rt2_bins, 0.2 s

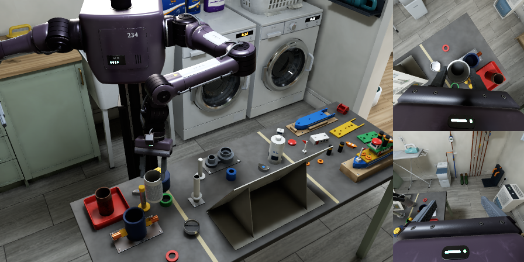R 511 -384 477, 78 35 -52, 41 -91 0, 110. L 522 74 262, 37 -10 -92, -27 -96 0, 54. Base. Camera 1372 111 1107, -78 9 -62, 11 99 1

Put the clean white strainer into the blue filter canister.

0 128 128 128 128 128 128 0 138 95 117 128 128 111 152 128 128 128
